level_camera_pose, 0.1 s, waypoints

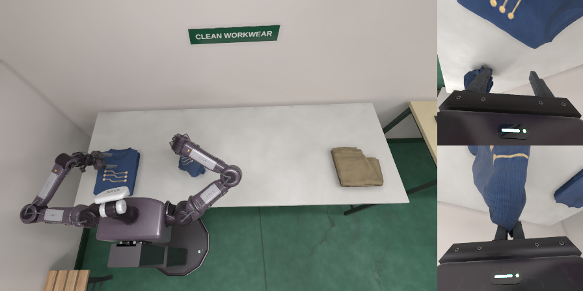R -291 1215 624, -25 86 45, -86 2 -51, 9. L -728 1308 545, 50 82 29, -51 0 86, 80. Base. Camera 1554, -4 90 44, 100 4 0
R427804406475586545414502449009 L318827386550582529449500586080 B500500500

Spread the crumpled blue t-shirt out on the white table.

R433784404472574561409500458005 L318827386550582529450500586080
